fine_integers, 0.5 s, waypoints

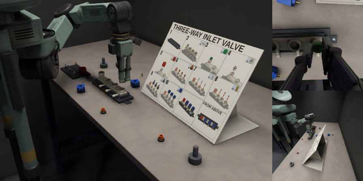R 509 -81 944, 0 -1 -100, -4 -100 1, 16. Base. Camera -29 -991 1391, 49 75 -44, 83 -56 -2
50900,-8132,94408,31339,-637,24,1590,0,0,0

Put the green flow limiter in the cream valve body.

50314,4485,95671,31430,-636,-38,937,-7,4,0
